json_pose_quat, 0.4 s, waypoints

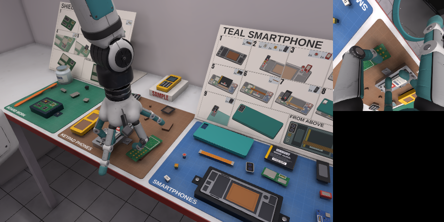R 388 -163 34, 0 0 -100, 36 93 1, 52, tips 0 -34 135, 110 -36 132, 20 27 135, -20 27 135, -111 -36 130. Camera -36 -399 472, 78 22 -58, 26 -96 -1
{"arm": {"position": [0.388, -0.163, 0.034], "rotation": [0.001, 0.186, 0.983, 0.002], "gripper": 0.052, "thumb": [0.000, -0.034, 0.135], "index": [0.110, -0.036, 0.132], "middle": [0.020, 0.027, 0.135], "ring": [-0.020, 0.027, 0.135], "little": [-0.111, -0.036, 0.130]}}

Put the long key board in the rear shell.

{"arm": {"position": [0.382, -0.193, 0.022], "rotation": [0.001, 0.225, 0.974, -0.001], "index": [0.113, -0.037, 0.129], "little": [-0.113, -0.036, 0.129]}}
